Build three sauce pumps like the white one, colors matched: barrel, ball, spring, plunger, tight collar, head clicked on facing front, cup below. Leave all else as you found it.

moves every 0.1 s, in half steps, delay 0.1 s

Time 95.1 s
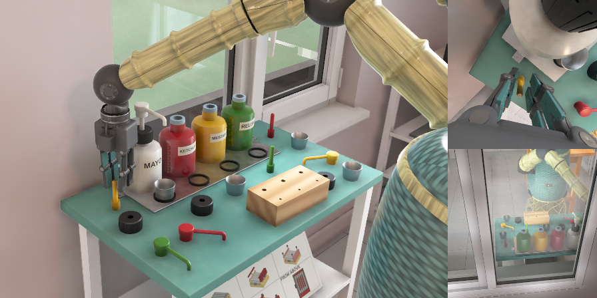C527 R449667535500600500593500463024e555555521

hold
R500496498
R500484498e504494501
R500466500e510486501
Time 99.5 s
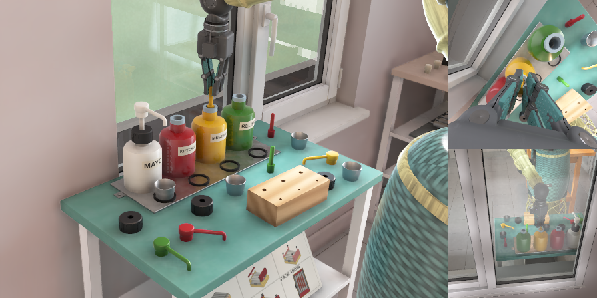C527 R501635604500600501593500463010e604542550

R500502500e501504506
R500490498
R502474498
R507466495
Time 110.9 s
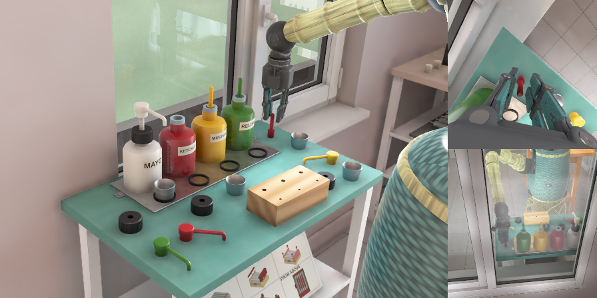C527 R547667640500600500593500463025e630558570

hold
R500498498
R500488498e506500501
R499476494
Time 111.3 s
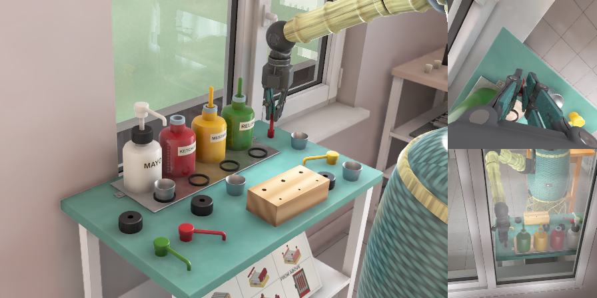C527 R547667640500600500593500463010e630558570

R494470475
R489468449
R480458426
R472450413e503448463
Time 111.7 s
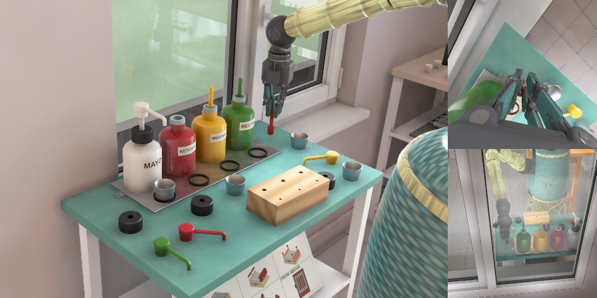C527 R546662635500600500593500463010e632553567

R465446408e499448462
R461444411e492452461
R454444416e484456458
R446444419e476460459
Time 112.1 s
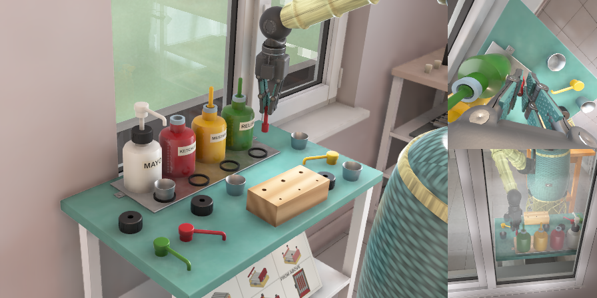C527 R539651616500600501593500463010e632541558

R439444424e468466462
R431446429e461472465
R426450436e453478468
R419452443e445484471
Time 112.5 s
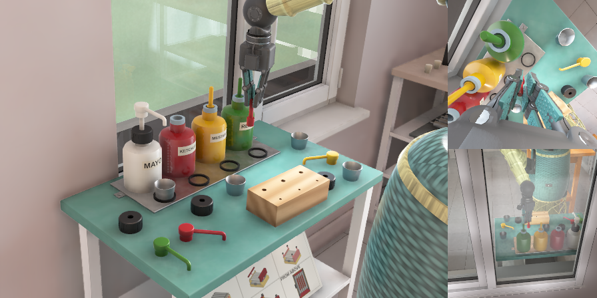C527 R526639599500600501593500463010e625534550

R412454450e438494474
R407458456e432502475
R400464466e422510479
R397470472500500500500e417518483
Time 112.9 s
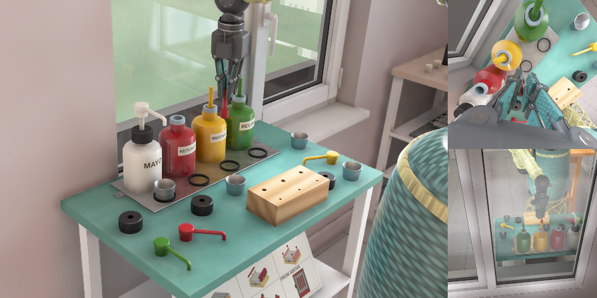C527 R508629588500600500593500463010e612531543

R398482480e417526487
R407492487e420532491
R430500494
R457506496
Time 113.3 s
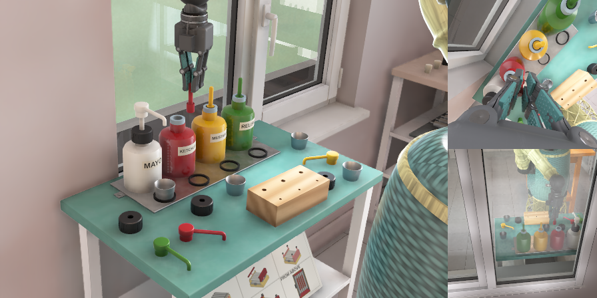C527 R486624583501600500593499463010e594537540

R482504501
hold
hold
hold
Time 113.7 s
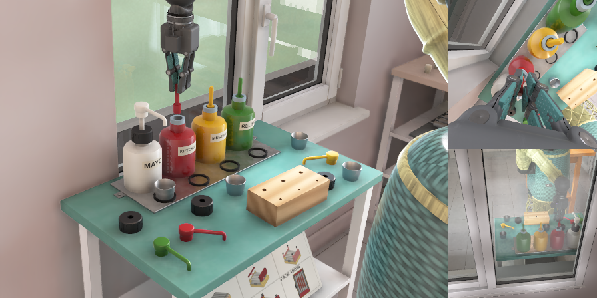C527 R480625583501600500593500463010e589539539

hold
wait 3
R502510500
R504520499
R502524500
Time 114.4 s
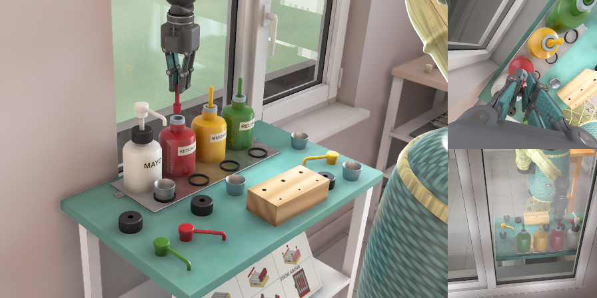C527 R481626583500600500593500463010e589539539

R500522500
R500526500
R500528500
R502532500
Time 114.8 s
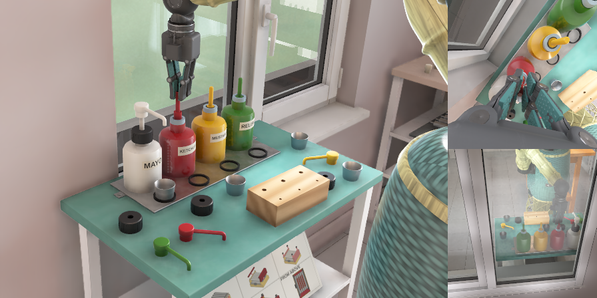C527 R481630583500600500593500463010e589540540

R500530500e499512508
R500522500
hold
hold
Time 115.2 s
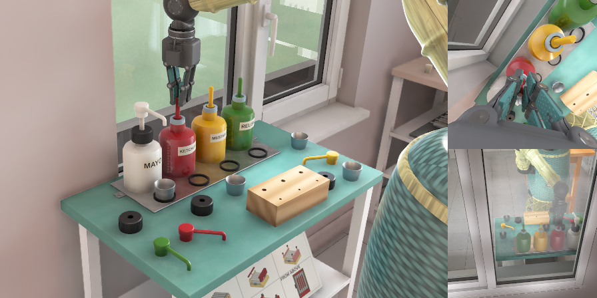C527 R481634583500600500593500463010e589542542

R500500500500500500500
hold
hold
hold
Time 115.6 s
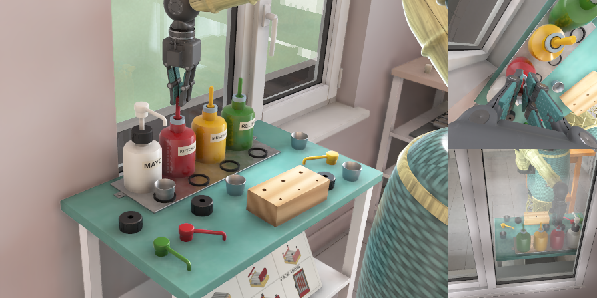C527 R481634583499600500593500463010e589542542

R500504498500500498515
R500506498
R500496498
R500478498
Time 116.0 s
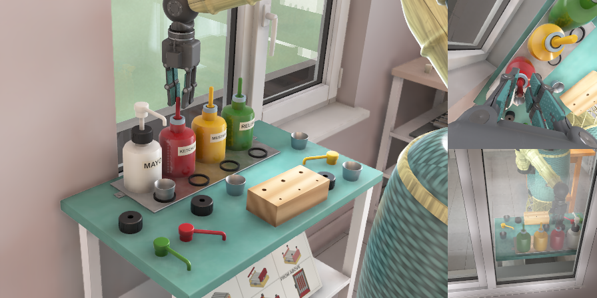C527 R481635583500600500593500463025e589542542

R503470495500496500500
R509474489500492500500
R517482479500482500500
R526486468500472500500
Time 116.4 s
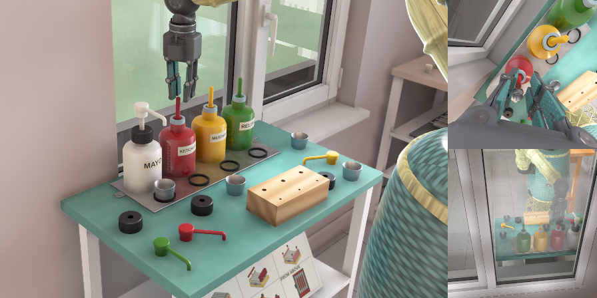C527 R482630582500600500595500467025e590540540

R531488461500466500500e541480504
R531488459500464500503e543482506
R530492457500464498500e539482503
R530496453500464498507e537484503
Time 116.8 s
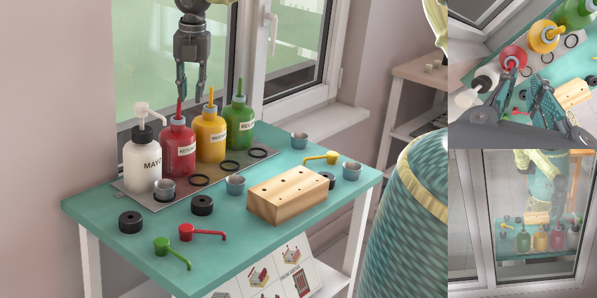C527 R489627574500600500600500492029e598535540

R528502454500464498500
R526506456498464500504
R524512454498464500500
R522514453500464500505
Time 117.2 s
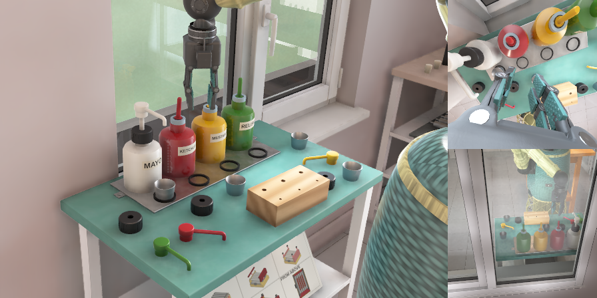C527 R495628564500600500598500519038e606532541

R519516449500464498500e519500509
R517520449500464498505e518506514
R513524450498464500500
R509524448498464500505
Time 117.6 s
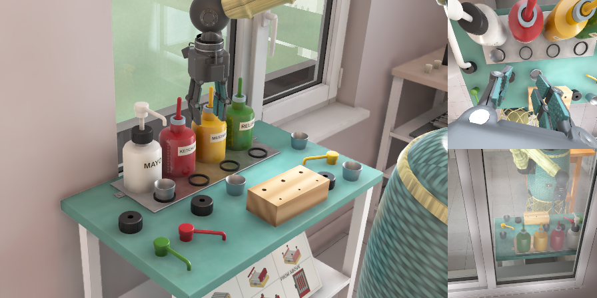C527 R499632553501600501589499545048e611532543

R502524445498464498500
R496528446500464498505
R491530449500464500500
R485530450500462500504e480520513
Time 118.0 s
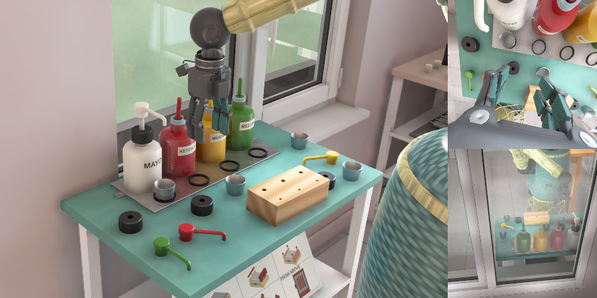C527 R499638542501600501574499567059e610533544

R479530452498462500500e472524514
R474532457498464500505e467524509
R468530458500464500500e461526508
R464530461500464500500
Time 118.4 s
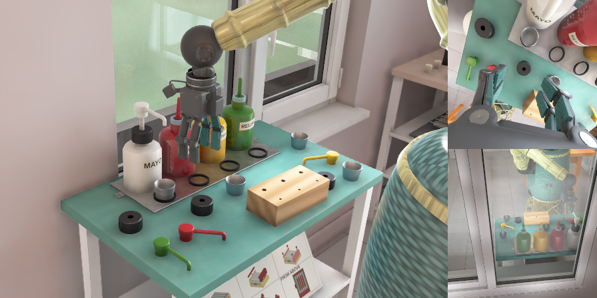C527 R494644532501600501553499585068e604537545

R461532465498464500500
R459534469498464500500
R455534470500464500500
R454534472500464500500e450538505
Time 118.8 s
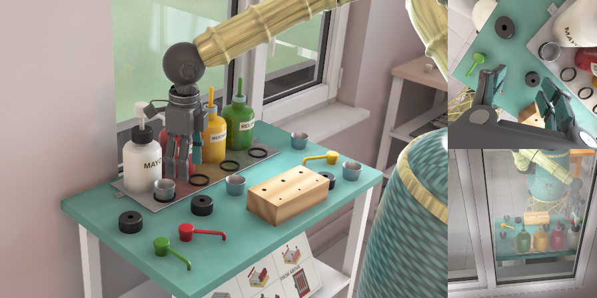C527 R486651525501600500528500596069e594544547

R454534474500464500500e452542507
R453534478500464502500e454542504
R453534480500464502500e454542500
R451532481500464500500e454544500
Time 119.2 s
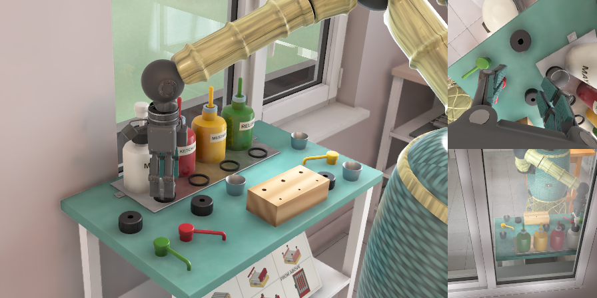C527 R475659519501600501501499600069e583552547

R451534483500464500500
R451536485500466500500
R456530486500468502500
R462524489500474502500
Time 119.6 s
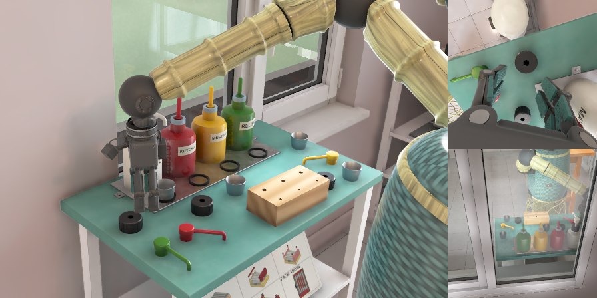C527 R465666516501600501475500597069e573562546

R471520492498480502500
R477516495500484500500
R488510498500490500500
hold
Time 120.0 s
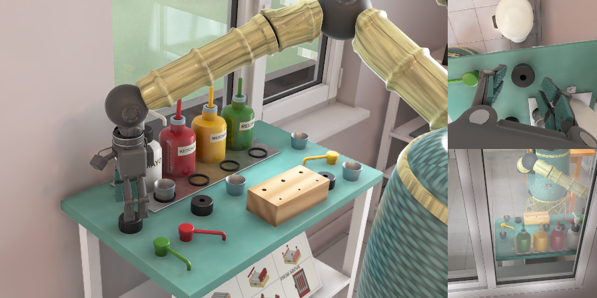C527 R459670514501600500461500592069e567568545

R500498500
hold
R500502500500500500496
R498510500500500502500e499510506
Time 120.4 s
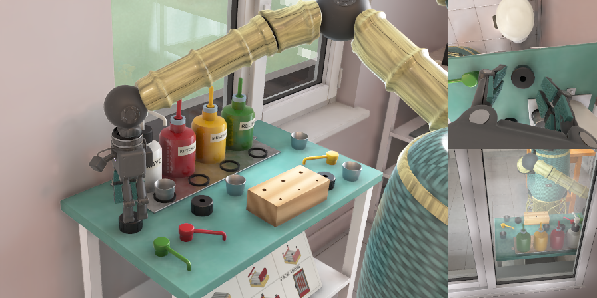C527 R459670514501600500460500592068e566569545

R498520500
R498532500500500502500
R500540500
R500534498
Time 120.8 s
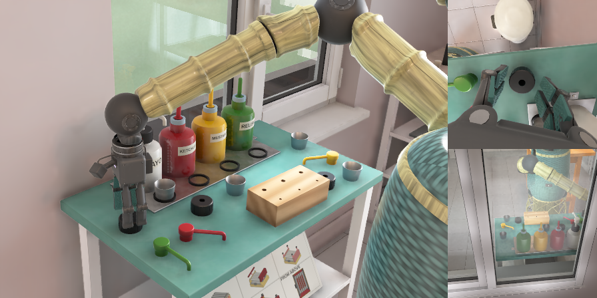C527 R458676514500600501460499592064e565571546

R500520500
R500508500
hold
hold
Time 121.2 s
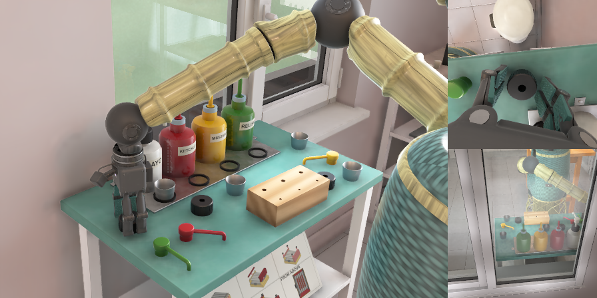C527 R458680514499600501460499592065e564573546

R500500500500500500478
hold
hold
hold
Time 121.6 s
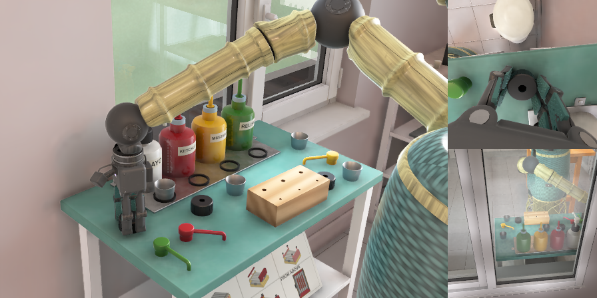C527 R458680514500600500460499592048e564573546

R500498500
R500486500500500500493
R502470500500500500504e510490503
R510446503500496500500e523478507
R521426509500492500500e538466511
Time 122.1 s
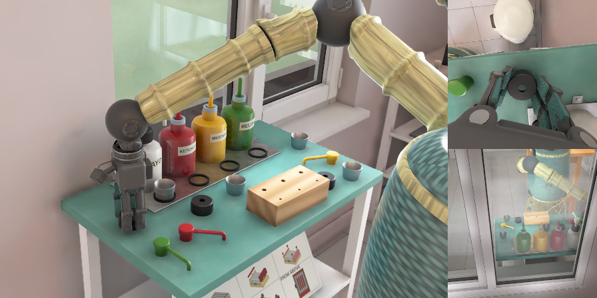C527 R458677514499600500460499592048e565572546

R535410517500486500500e551456515
R545406522500482498500e561454520
R552406527500480498500e568458523
R557410532500478498500e572464526
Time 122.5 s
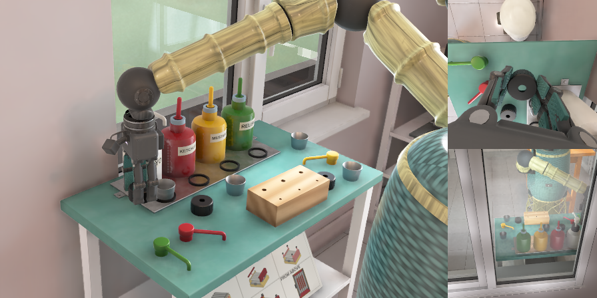C527 R465659518499600501452499588048e576563549

R562418538500474498500e577470530
R565424545500472498500e581476531
R566432555500470498500e581484533
R565438564500468498500e582494535
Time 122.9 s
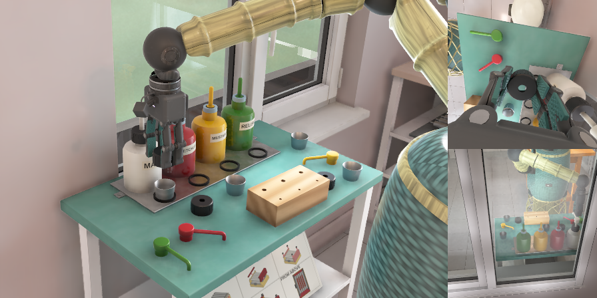C527 R478641526499600501437499577048e592556556

R557448575500466498500e576504536
R548458586500466498500e565512533
R528466597500464498500e547520530
R506474602500464500500e524528525
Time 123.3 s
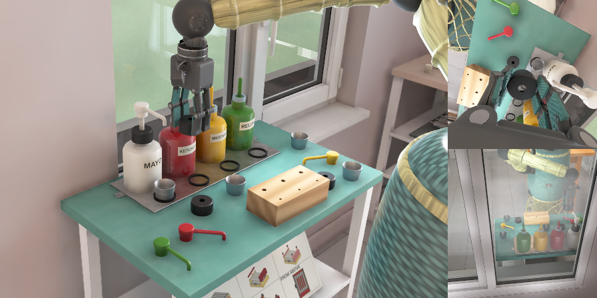C527 R491629541499600500420499559048e608556563

R482484600502464500500e495532519
R463490596502464500500e471534512
R449496586502464500500e452536505
R444502573502468500500e447534499
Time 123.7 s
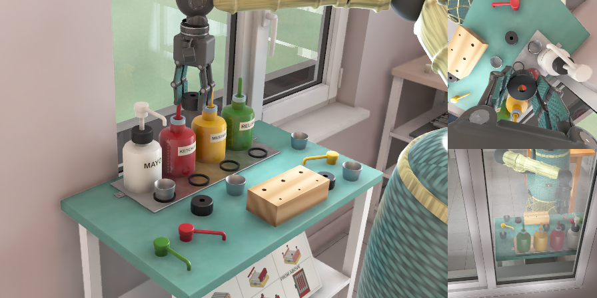C527 R488625563500600499407500536048e609563568

R453504551502476502500e455524496
R468504531502486502500e469516496
R486500512
R494500503502498500500
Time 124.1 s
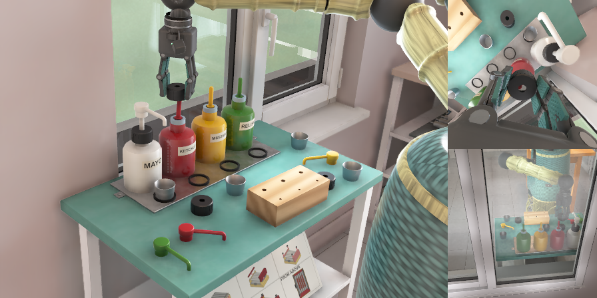C527 R479625575500600500402500518048e600569567

hold
hold
hold
hold
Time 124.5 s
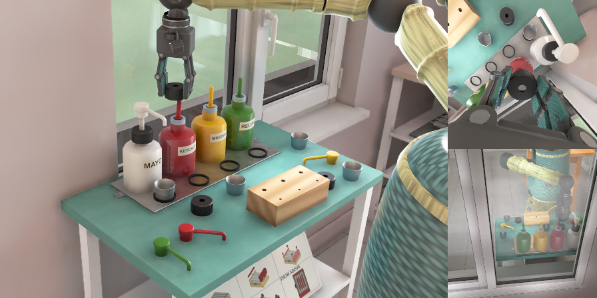C527 R479626575500600500402500517048e599569567

R503504508
R506510517
R507524521
R506536517
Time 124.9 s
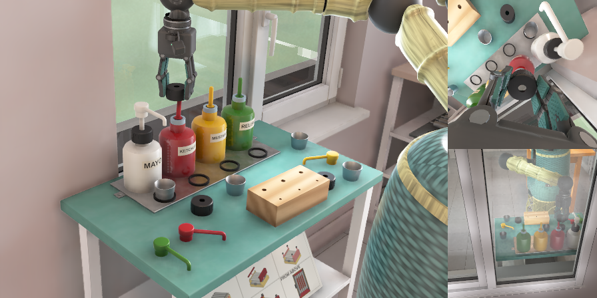C527 R479627578500600500402500517048e599569568

R503538510
R501532504e503518510
R500526500
R500524498
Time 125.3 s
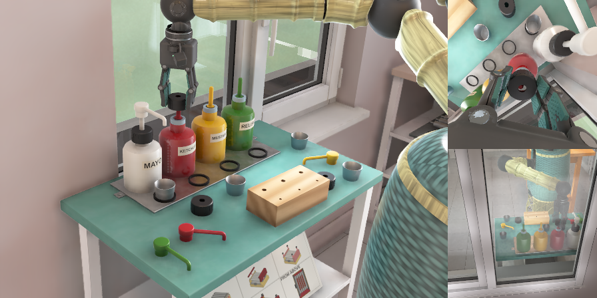C527 R480634580500600500402500517048e600573570

R498536500
R498544502
R498552502
R498556502
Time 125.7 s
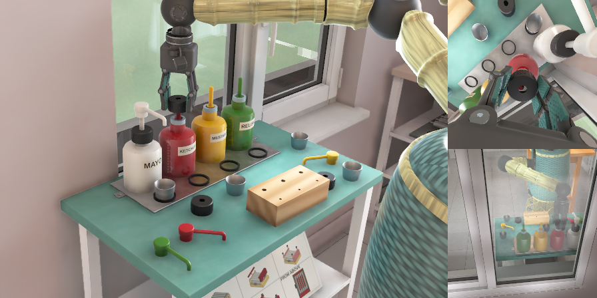C527 R480638579500600501402500517048e600574570

R498534500
R502510498500500502500e503512508
R500506498
hold
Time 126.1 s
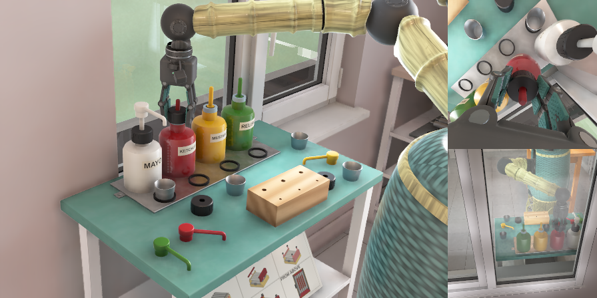C527 R480645580499600501402499517048e600577572

hold
hold
hold
hold
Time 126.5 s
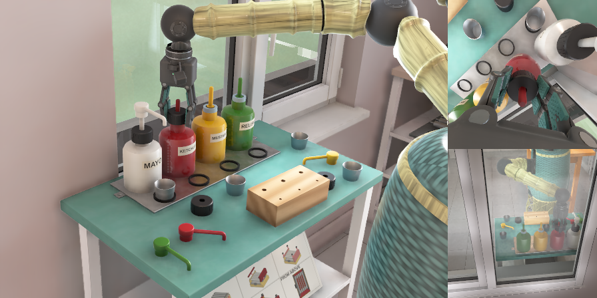C527 R480645580499600500402499517048e600578572

R500500500500544500500
R500500500500588500500e496478488
R500498498500604500500
R500500500498604500500e496472484
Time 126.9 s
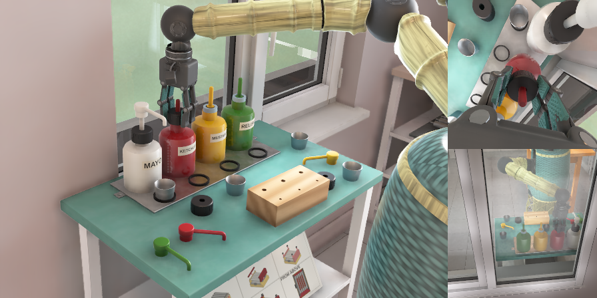C527 R480646580500600500417499555048e600575571

R500500500498604500500e496474484
R502500500500606500500
R502500500500608500500e493468481
R500498498500610500500
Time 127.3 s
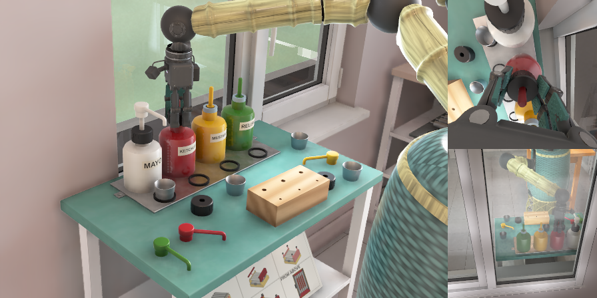C527 R480646580500600500480500598048e598569567

R500500500500610500500e491470479
R500500500500610500500
R500500500500610500500e488470475
R500498500500612500500
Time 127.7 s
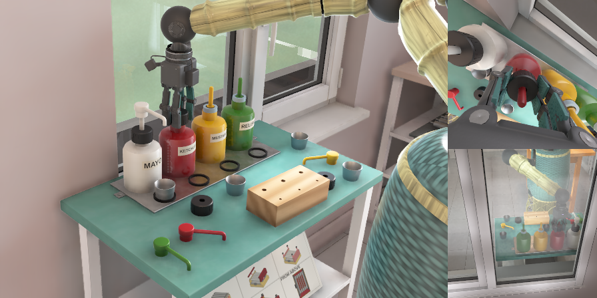C527 R480646580500600500558500581048e597562562

R500500500500612500500
R502500500500610502500e485464468
R502500498500610500500
R500500500500610500500e481468464
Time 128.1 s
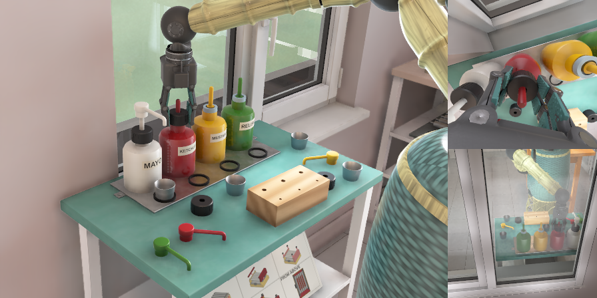C527 R480646580500600500599500513048e593554555

R500498500500612500500
R500500500500612500500e478468457
R500500500500610500500
R500500500500610500500e473472453
